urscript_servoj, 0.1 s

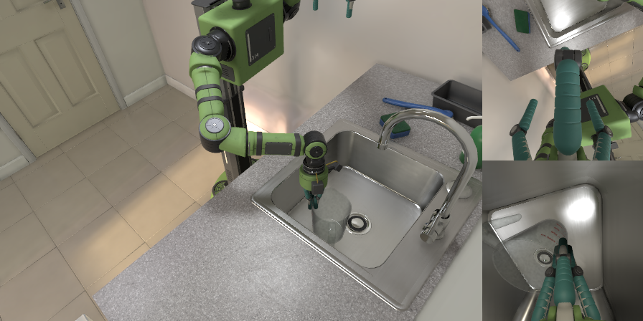R joints 66 45 -79 86 -117 83 -63, 540 -285 857, 12 -15 -98, -96 -26 -8, 6. L joints 149 -2 -118 53 153 -108 49, 413 -8 1347, 0 0 -100, 0 -100 0, 102. Torso joints 757. Camera 866 -848 1757, -52 46 -72, 74 66 -11
servoj([1.1520, 0.7899, -1.3765, 1.5015, -2.0449, 1.4503, -1.1023]) # right
rq_move(239) # right
servoj([2.6048, -0.0313, -2.0618, 0.9236, 2.6634, -1.8809, 0.8618]) # left
rq_move(0) # left
set_torso([0.757])

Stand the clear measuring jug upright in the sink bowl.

servoj([1.1505, 0.7891, -1.3772, 1.4998, -2.0459, 1.4481, -1.1025]) # right
rq_move(164) # right
servoj([2.6054, -0.0307, -2.0617, 0.9248, 2.6635, -1.8805, 0.8620]) # left
